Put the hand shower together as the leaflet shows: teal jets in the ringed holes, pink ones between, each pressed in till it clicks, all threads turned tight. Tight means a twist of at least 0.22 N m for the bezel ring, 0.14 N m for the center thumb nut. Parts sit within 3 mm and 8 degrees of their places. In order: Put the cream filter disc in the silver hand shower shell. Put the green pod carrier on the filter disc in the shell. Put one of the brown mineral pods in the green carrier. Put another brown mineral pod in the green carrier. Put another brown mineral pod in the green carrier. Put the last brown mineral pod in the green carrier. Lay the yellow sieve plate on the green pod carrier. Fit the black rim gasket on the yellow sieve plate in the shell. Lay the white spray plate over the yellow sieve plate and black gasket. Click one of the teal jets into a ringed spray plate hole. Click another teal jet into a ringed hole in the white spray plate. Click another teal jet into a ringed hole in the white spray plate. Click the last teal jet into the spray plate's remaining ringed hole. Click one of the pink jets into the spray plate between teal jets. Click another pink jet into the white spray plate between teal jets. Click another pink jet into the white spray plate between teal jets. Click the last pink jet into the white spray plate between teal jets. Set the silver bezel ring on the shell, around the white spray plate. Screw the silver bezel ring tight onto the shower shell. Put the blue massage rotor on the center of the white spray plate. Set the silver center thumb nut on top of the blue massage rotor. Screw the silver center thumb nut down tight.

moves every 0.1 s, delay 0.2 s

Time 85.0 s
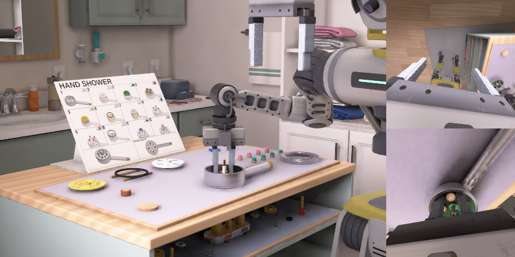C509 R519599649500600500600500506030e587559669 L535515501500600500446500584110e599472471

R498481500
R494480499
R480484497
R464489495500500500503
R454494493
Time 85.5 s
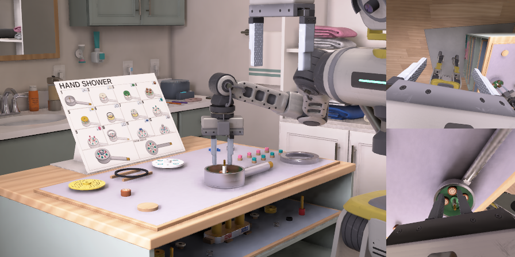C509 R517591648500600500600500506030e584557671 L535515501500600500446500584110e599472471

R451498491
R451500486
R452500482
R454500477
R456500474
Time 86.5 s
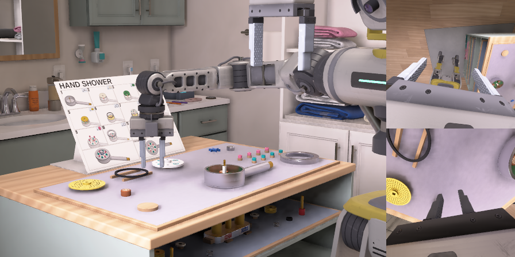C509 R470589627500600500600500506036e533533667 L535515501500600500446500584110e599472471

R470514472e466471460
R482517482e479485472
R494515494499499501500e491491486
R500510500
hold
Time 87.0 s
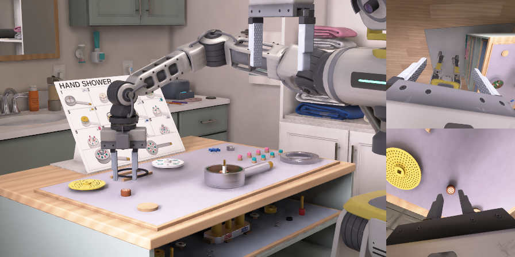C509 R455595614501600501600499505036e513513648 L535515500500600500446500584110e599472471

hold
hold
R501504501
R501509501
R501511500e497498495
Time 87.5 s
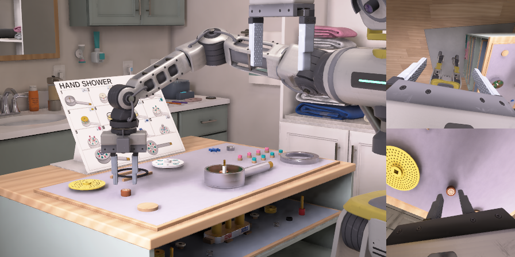C509 R455596614500600500600500505036e512512647 L535515501500600500446500584110e599472471

R500510500e496498494
R500509500e497498495
R500508501e498500497
R500504500e499501499
hold
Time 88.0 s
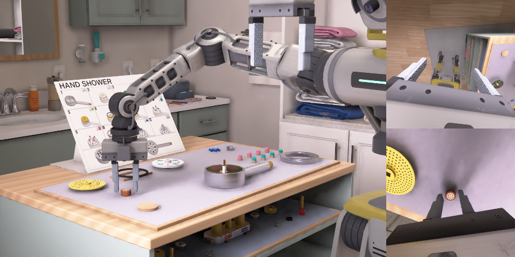C509 R456602615500600500600500505036e511511645 L535515501500600500446500584110e599472471

hold
hold
R500500500500501500484
hold
R500500500500500500500
R500500500500500500493
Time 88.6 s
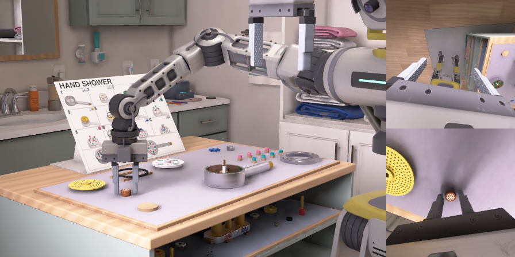C509 R456602615500600500600500505025e511512645 L535515501500600500446500584110e599472471

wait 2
R500492500
R502483502
R511473508
R522468515
R529476519e534529542
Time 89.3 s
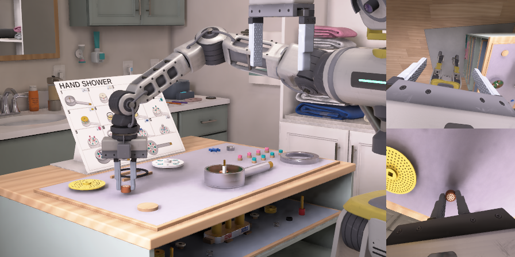C509 R456599615500600500600500505024e512511646 L535515501500600500446500584110e599472471

R532488520500499499500
R535496520e540576531
R542499521e542577518
R549501526e548561513
R553500523e550537512
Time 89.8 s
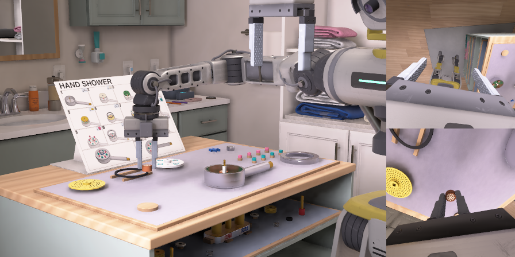C509 R470588624500600498600501506024e530532666 L535515501500600500446500584110e599472471

R555500518e551519512
R556500511e550516508
R556501505
R555502502
R548503501
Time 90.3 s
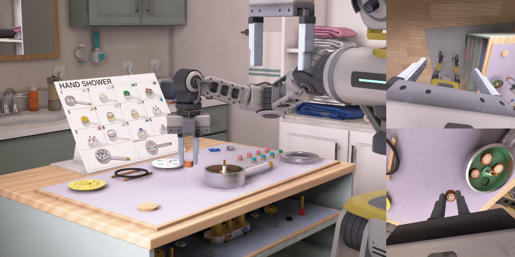C509 R498588634499600499600501505024e557553672 L535515501500600500446500584110e599472471

R534505501
R519506501
R508504501
hold
hold
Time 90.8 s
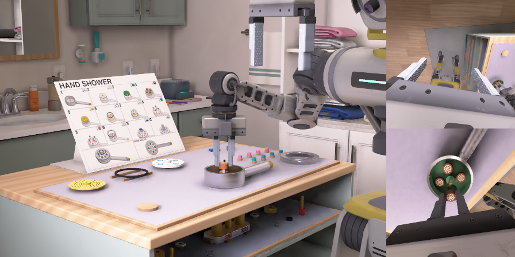C509 R519590635500600500600500505024e577560670 L535515501500600500446500584110e599472471

R500507500
R501514500
R500516500
R500515500
R500513500
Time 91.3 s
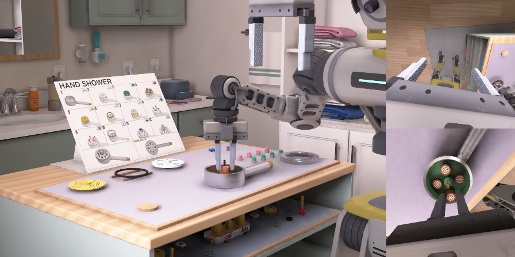C509 R520593635501600500600499505024e579560670 L535515501500600500446500584110e599472471

R500510500
hold
hold
hold
R500501500500501500510
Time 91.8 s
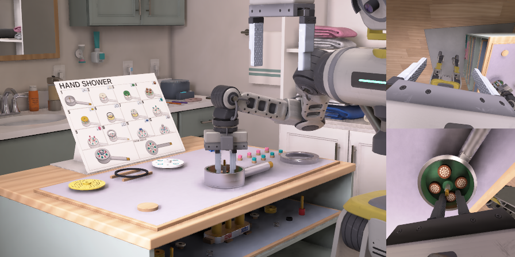C509 R520599635500600500600500505024e581561669 L535515501500600500446500584110e599472471

R500501500500501500506
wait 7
R500501500
hold
hold
R500495500
R500487500
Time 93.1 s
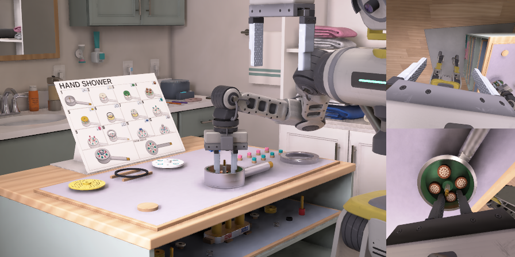C509 R520599635500600500600500505030e581561669 L535515501500600500446500584110e599472471

R499480500501499500500
R498476500501497500500
R491470500502493500500
R481469500504489501500
R466480500505487501500
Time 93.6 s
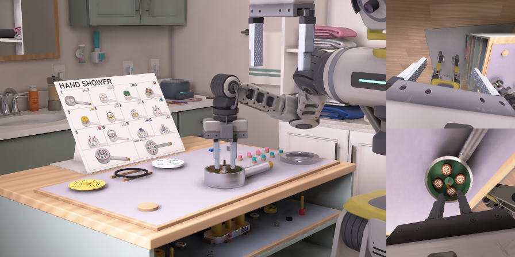C509 R519590635500600501600500508030e578560670 L535515501500600500446500584110e599472471

R454493500505487501500
R448499500505488501500
R446500500504488501500
R446500500504488502500
R446500500504488503500
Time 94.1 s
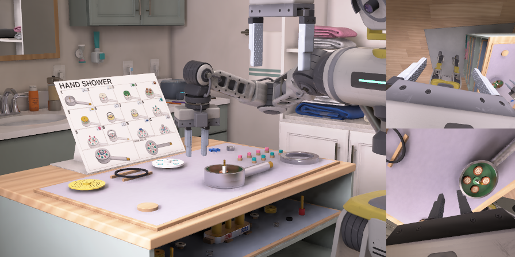C509 R497583634497600509595500530030e555549673 L535515501500600500446500584110e599472471

R446500499504488503500
R446501499504488503500
R447501499503489503500
R447501500503490502500
R446502500503490503500
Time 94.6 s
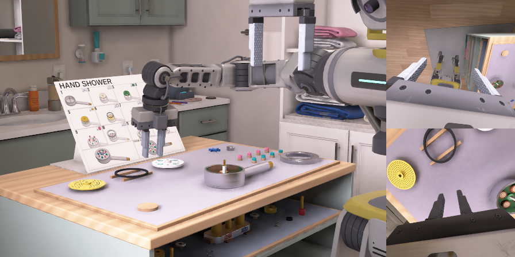C509 R468583634491598516586500550030e534533668 L535515501500600500446500584110e599472471

R446505499503490503503e466464466
R447508500503489503500e467466459
R448511500503487504500e467476454
R454518500504483506500e472491459
R463525500505482506500e480502467
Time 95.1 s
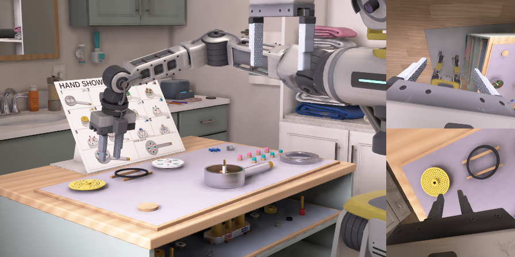C509 R440585633484597519575499566033e515513651 L535515501500600500446500584110e599472471

R478524501503487504500e487507479
R492519501501494503500e494505491
R499511502500498502500e499501498
Re499501500
hold
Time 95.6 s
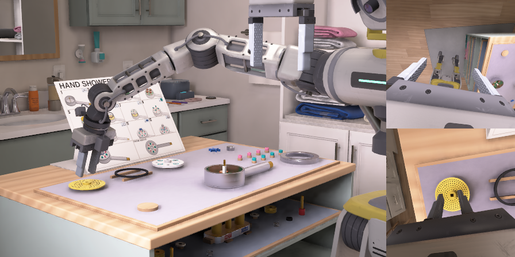C509 R427595633474595519559500581033e505512635 L535515501500600500446500584110e599472471

hold
hold
hold
R500506500e497499494
R499511499e495500489
R500513499500499499500e493498483
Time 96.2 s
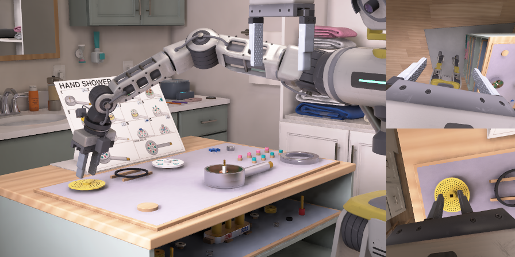C509 R427596633473595519559501581033e505512635 L535515501500600500446500584110e599472471

R500510500e493496481
R499504501501500500500e496497488
Re499499496
hold
hold
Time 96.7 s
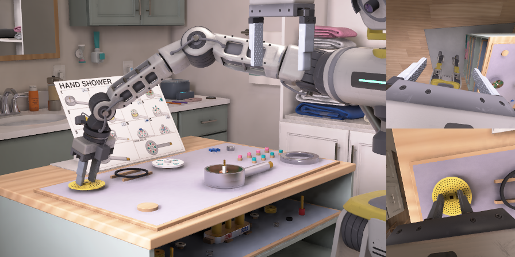C509 R427600633474595519558500581033e503511628 L535515501500600500446500584110e599472471

hold
R500500500500500500477
hold
hold
hold
hold
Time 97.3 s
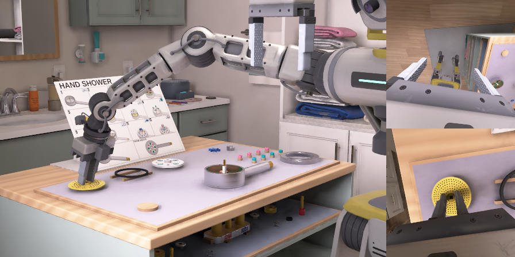C509 R427600633474595519558500581020e503511628 L535515501500600500446500584110e599472471

hold
R501493500500504500500
R504485501500510500500
R513473501500520500500
R526466504500529500500
R540468505500531500500
R550476506500530499500
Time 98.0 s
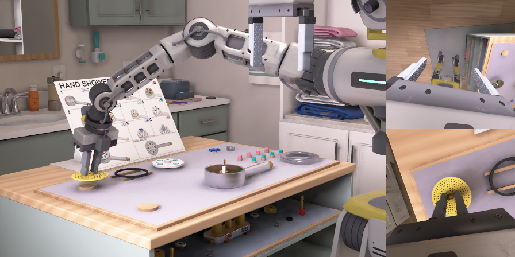C509 R431592633478594524574500567020e504506627 L535515501500600500446500584110e599472471

R555485507500527499500e523465509
R557491507500524499500e525472516
R558496506500521499500e525478519
R558499505500520499500e525483521
R558500505500521499500e525487522
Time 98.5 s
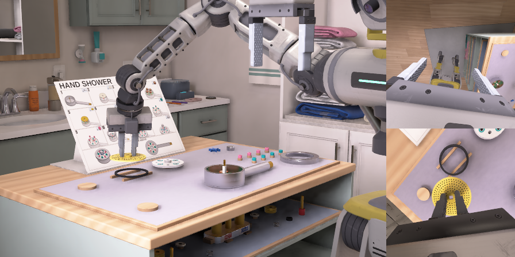C509 R458582637492595531597501523020e515486632 L535515501500600500446500584110e599472471

R557500505500522499500e525488519
R557501505500520499500e526489517
R557501505501516499500e528490517
R558500505500515500500e531493521
R557501505500517500500e532496522
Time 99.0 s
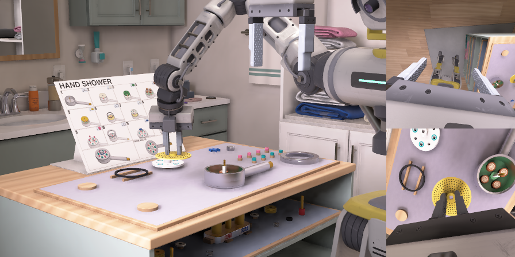C509 R488582640504595532599500486020e529478643 L535515501500600500445500584110e599472471

R555502504500520499500e528496515
R550503503500523499500e525498513
R536504501500523499500e516501510
R521505501500520499500
R509504501500512499500
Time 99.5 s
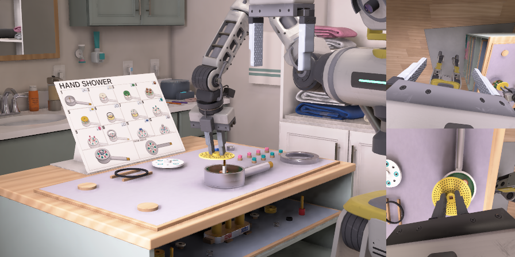C509 R517583642515595528588500452020e545475652 L535515500500600500446500584110e599472471

hold
hold
hold
R500504499
R500508499500499500500
R500511500
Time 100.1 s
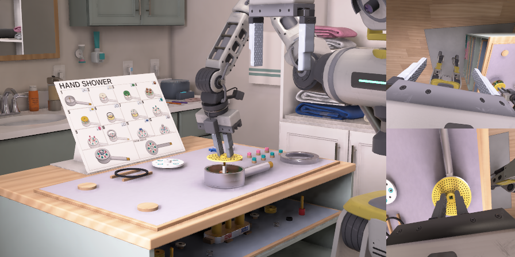C509 R520584643520595526580500440020e546476653 L535515501500600500446500584110e599472471

R500512500
R500510500
R500508500
R499508500
R500508500
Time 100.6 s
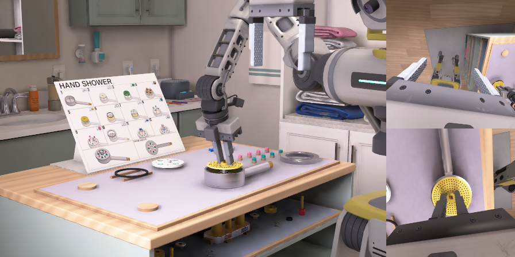C509 R520590643520595526580500441020e542479654 L535515501500600500446500584110e599472471

hold
R500501500
hold
hold
R500503500
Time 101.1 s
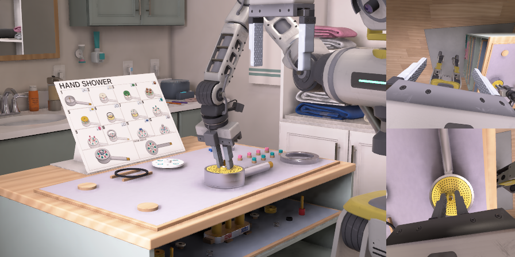C509 R520593643519595526580500441020e540481655 L535515501500600500446500584110e599472471

R500506500
R500507500
R500506500
hold
R500501500
hold
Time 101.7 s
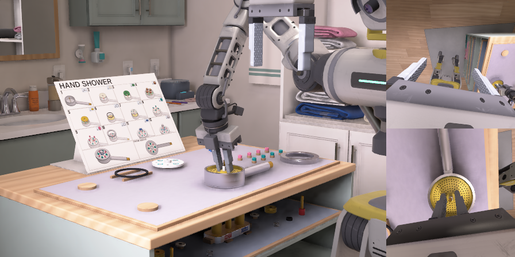C509 R520595643520595526580500441020e538483655 L535515501500600500446500584110e599472471

hold
R500501500500500500510
R500501500500500500506
hold
hold
hold
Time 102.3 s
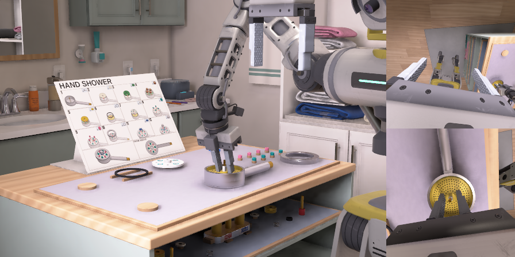C509 R520595643519595526580500441027e538483655 L535515501500600500446500584110e599472471

hold
R500494500
R499487500500500501503
R497477501498501502500
R490472502495503504503
R474479508493504506500
R458491513492505506503
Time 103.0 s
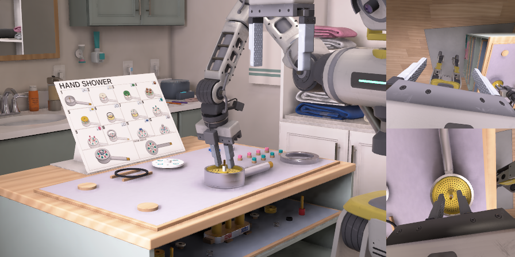C509 R520590643518595525580500440030e543479654 L535515501500600500446500584110e599472471

R449499515491505506500
R447501516492505507500
R449501516493504507500
R449501516494504507505
R449502516495504506500
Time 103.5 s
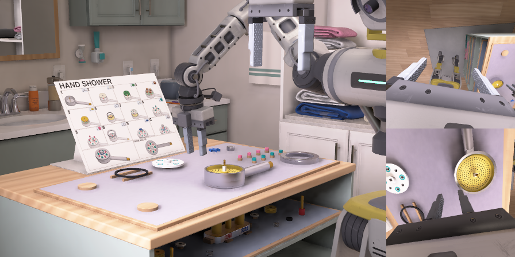C509 R498585649509599509574500433036e546484660 L535515501500600500446500584110e599472471

R449503517495503506503
R448505517494503507500
R449508515493505509506
R454516513491506511500
R461521511491507512500
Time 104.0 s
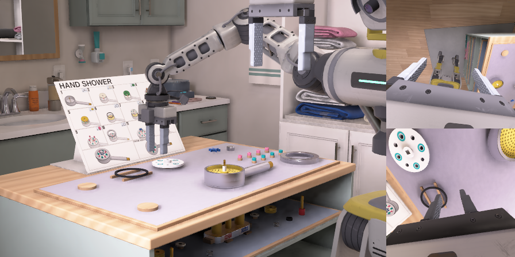C509 R470586657498600497570500428044e537500665 L535515501500600500446500584110e599472471

R476521506494505509500
R491517502497503505500
R499509500
hold
R500500500
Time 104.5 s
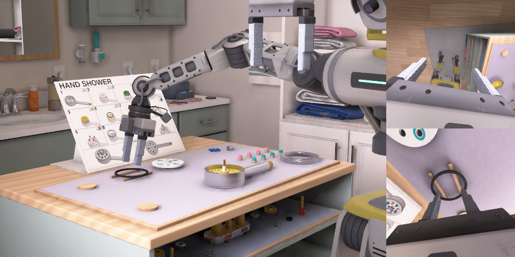C509 R454595662482597485563499422050e531515666 L535515501500600500446500584110e599472471

hold
R500501500
R500506501
R500512502
R500513501
R500511500
